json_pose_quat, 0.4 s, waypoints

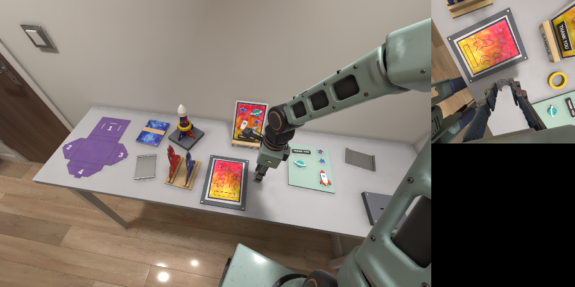R 360 185 86, 0 6 -100, 99 16 1, 32. Base. Camera -13 168 693, 55 27 -79, 45 -89 0
{"arm": {"position": [0.360, 0.185, 0.086], "rotation": [0.021, -0.649, -0.760, -0.022], "gripper": 0.032}, "base": [0.000, 0.000, 0.000]}

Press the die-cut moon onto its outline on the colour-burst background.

{"arm": {"position": [0.317, 0.247, 0.053], "rotation": [0.022, -0.717, -0.696, -0.024], "gripper": 0.000}}
